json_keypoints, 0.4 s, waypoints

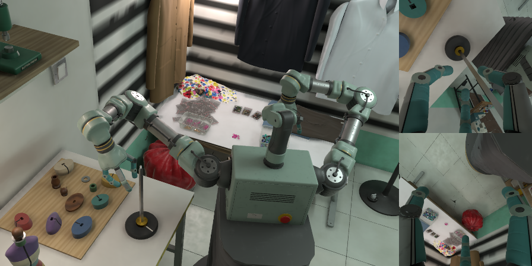R 380 -95 169, 0 0 -100, 0 100 0, 142, tips 0 -82 147, 71 41 147, -71 41 147. L -38 487 215, -5 -40 -91, 80 -57 20, 55, tips 0 35 147, 31 -18 147, -31 -18 147. Base. Camera -988 294 1191, 79 -3 -62, 3 -100 8
{"right": {"points": [380.6, -94.6, 289.5, 380.4, -175.8, 169.6, 380.3, -13.7, 169.4], "thumb": [0.0, -81.8, 146.7], "index": [70.7, 40.8, 146.7], "middle": [-70.7, 40.8, 146.7]}, "left": {"points": [-31.9, 534.8, 324.4, -8.6, 465.7, 222.1, -68.2, 508.0, 207.1], "thumb": [0.0, 35.0, 146.6], "index": [30.7, -17.6, 146.7], "middle": [-30.6, -17.8, 146.5]}, "base": [0.0, 0.0, 0.000]}

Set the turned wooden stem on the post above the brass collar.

{"right": {"points": [380.5, -94.5, 289.5, 380.4, -175.6, 169.5, 380.3, -13.5, 169.5]}, "left": {"points": [6.6, 622.0, 311.3, 24.3, 567.4, 201.8, -20.9, 604.8, 192.0], "thumb": [0.0, 30.8, 145.6], "index": [25.0, -14.3, 145.2], "middle": [-24.9, -14.5, 145.0]}, "base": [0.1, 0.0, 0.000]}
